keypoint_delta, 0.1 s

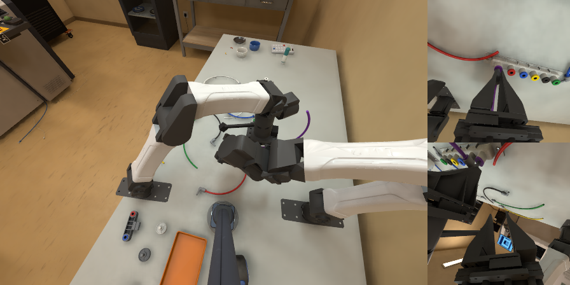R 71 479 272, -34 62 71, -43 56 -70, 28. L 129 538 331, 13 99 -2, 25 -1 97, 9. Camera 599, -1 85 53, 100 1 0

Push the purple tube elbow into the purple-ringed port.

R500500500 L500505500498500491502499509
